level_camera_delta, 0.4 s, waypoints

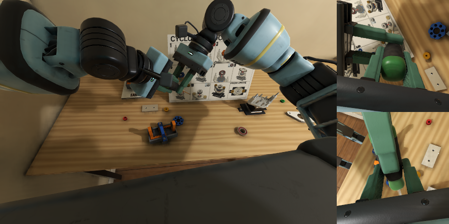R 25 266 289, -50 76 -41, -63 0 78, 31. L 10 249 279, 56 71 42, -55 70 -45, 29. Base. Camera 465, 0 82 57, 100 0 0

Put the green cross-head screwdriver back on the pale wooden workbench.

R500500500500500500469 L500500500500500500527 B500500500
